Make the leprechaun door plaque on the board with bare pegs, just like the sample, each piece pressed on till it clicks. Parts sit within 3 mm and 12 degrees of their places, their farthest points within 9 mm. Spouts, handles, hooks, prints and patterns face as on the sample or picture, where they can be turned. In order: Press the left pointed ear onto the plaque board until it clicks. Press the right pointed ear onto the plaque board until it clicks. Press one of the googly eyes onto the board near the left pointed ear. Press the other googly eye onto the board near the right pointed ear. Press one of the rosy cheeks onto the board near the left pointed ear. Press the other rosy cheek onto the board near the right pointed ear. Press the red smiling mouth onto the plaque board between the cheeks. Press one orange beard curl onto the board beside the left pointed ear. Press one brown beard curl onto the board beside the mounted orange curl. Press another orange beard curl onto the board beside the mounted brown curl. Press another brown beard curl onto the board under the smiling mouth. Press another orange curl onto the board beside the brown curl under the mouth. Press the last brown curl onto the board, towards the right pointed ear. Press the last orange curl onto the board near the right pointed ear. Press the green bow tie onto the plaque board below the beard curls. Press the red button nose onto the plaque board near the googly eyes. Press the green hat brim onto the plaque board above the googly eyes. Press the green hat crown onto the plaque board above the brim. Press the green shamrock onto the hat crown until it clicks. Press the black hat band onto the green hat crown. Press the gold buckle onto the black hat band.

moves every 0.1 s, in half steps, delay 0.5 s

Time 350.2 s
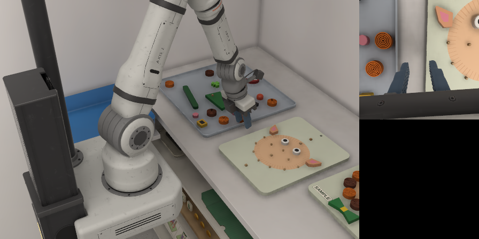C536 R544730567521597514556500417033e498592528

R428508549492500515500
R450510537494500514500
R469510523495500513500
R485506511497500508500
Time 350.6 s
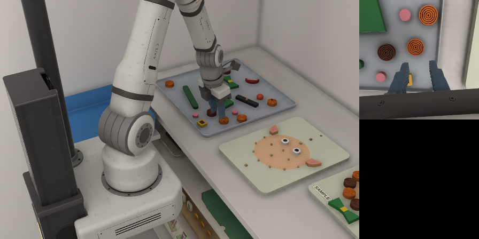C536 R524730581511599507557500418033e491593536

hold
hold
R504520502500496500500
R506538503500492500500
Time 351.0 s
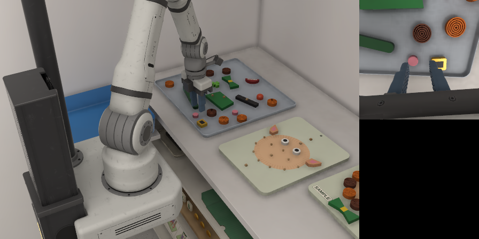C536 R512731590504600502557500418033e488596542

R504540502
R500528500
R499516499
R500510500
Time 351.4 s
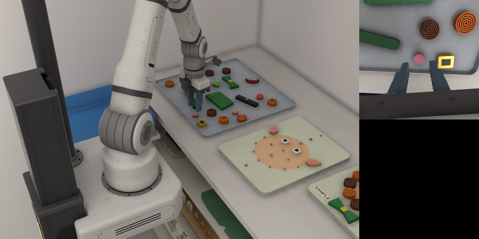C536 R510732591500600501558501418033e489597545

hold
R500500500
R500498500500500500467
hold
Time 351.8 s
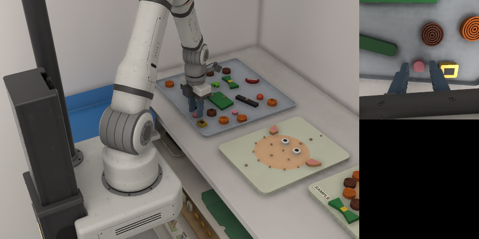C536 R510739592500600500560500420033e491601549

R500500500
hold
hold
hold
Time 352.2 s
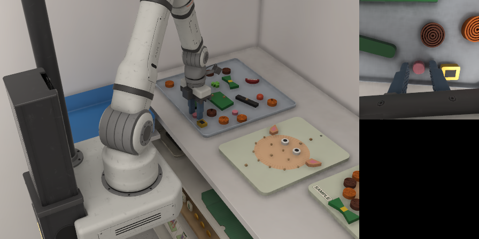C536 R510740592500600501560500420033e491601549

R500498500
R500484500
R503466497
R519456485
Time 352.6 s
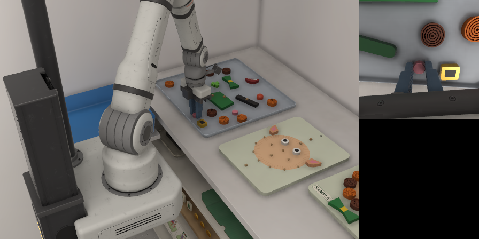C536 R510740592500600501560500420019e491601550

R540458469
R562470452500502500500
R576480441
R584492434499502499500
R586498434499502499500
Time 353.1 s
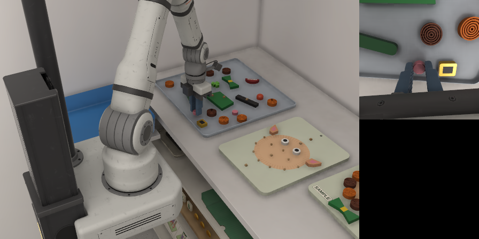C536 R512735591500600501560501420019e490598545

R586500434499504499500
R585500436
R585500436500502500500
R585500433500502500500
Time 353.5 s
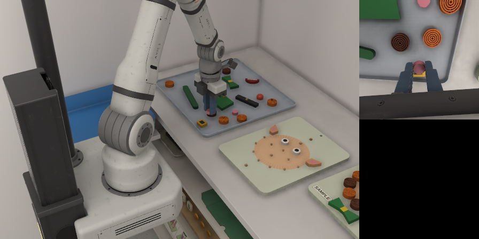C536 R527730579500600501559501420019e496595536

R586500434499504499500
R585502436
R576506441499502499500
R566510448
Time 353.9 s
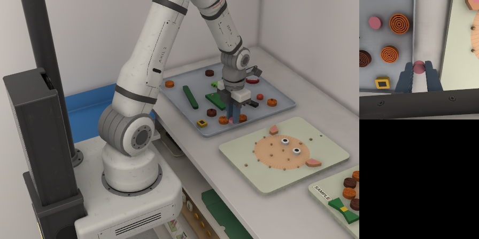C536 R544730566500600501558501418019e505596529

R548512464499502499500
R531514477
R515508489500502500500
R504504496
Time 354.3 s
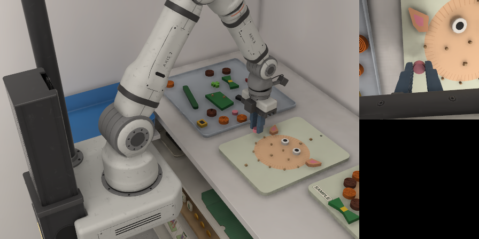C536 R562731552500600501556501417019e514598523

hold
hold
hold
hold
